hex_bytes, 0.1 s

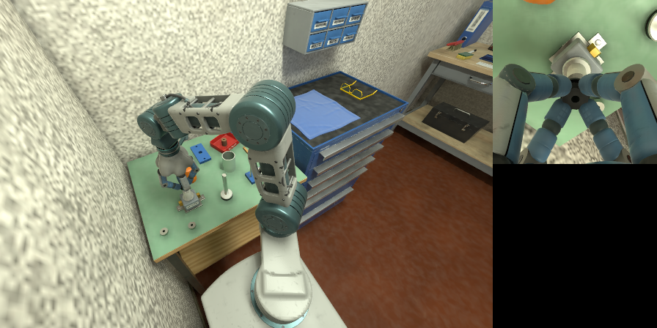R -219 557 411, 0 100 0, 56 0 -83, 18, tips 0 -18 156, 19 0 157, 0 19 157, -18 0 156. Base. Camera 1533, 0 74 67, 100 0 0

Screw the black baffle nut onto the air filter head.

7FC7FA80680E7FC7FDFAA800800800800800800800800800800800800800800800
